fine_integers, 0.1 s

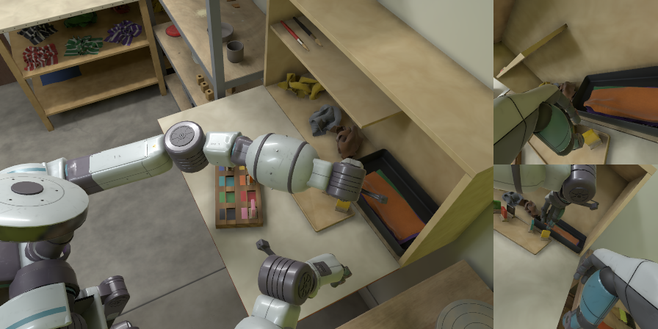R 714 -361 148, 0 0 -100, 100 0 0, 74, tips 21 10 153, 30 105 154, 5 106 155. L 962 -141 110, 4 4 -100, -69 -72 -5, 23, tips 22 -37 153, 30 -80 155, 5 -80 154. Base. Camera 418 -595 1088, 26 55 -80, 90 -43 0
71385,-36135,14827,22231,22197,32,7441,2078,1048,15306,2984,10503,15448,542,10554,15454,96162,-14125,10997,-28713,11452,-305,2261,2151,-3669,15324,3019,-7976,15507,545,-7962,15450,0,0,0

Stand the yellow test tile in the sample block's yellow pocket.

71377,-36071,14839,22229,22199,40,7444,2088,1009,15307,2979,10525,15448,547,10576,15457,96679,-14691,9898,-28651,11474,-392,2260,2170,-3676,15326,3016,-7981,15505,547,-7968,15446,-1,-5,-2
